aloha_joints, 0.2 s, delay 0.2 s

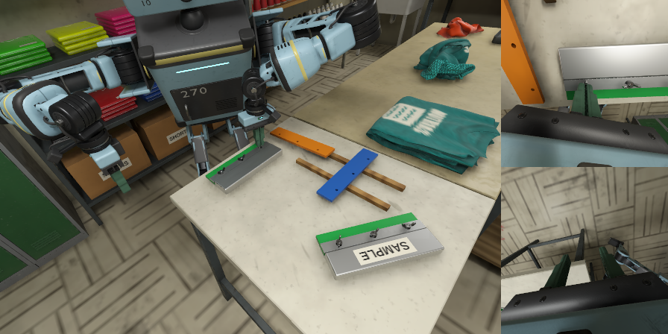R joints 130 58 -92 115 96 -93 -64, 471 -279 123, 1 0 -100, -86 -51 -1, 55. L joints 141 34 -117 140 88 -68 116, 327 131 44, 0 0 -100, 25 -97 1, 2. Torso joints 333. Base. Camera 1019 5 566, -74 9 -67, 21 97 -11
[2.465, 0.596, -2.037, 2.435, 1.543, -1.182, 2.030, 0.02, 2.270, 1.013, -1.602, 2.000, 1.668, -1.616, -1.121, 0.50, 0.333, 0.000, 0.000, 0.000]

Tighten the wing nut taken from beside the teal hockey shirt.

[2.474, 0.592, -2.042, 2.435, 1.548, -1.177, 1.066, 0.00, 2.271, 1.013, -1.602, 2.001, 1.668, -1.616, -1.120, 0.50, 0.333, 0.000, 0.000, 0.000]
